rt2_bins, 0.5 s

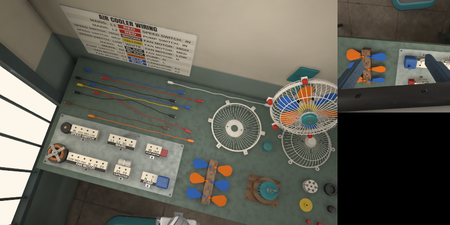R 365 -227 273, 0 0 -100, 0 100 0, 110. Base. Camera 488 -188 1255, 27 2 -96, 8 -100 0

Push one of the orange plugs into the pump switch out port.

0 128 128 128 128 128 128 0 143 128 128
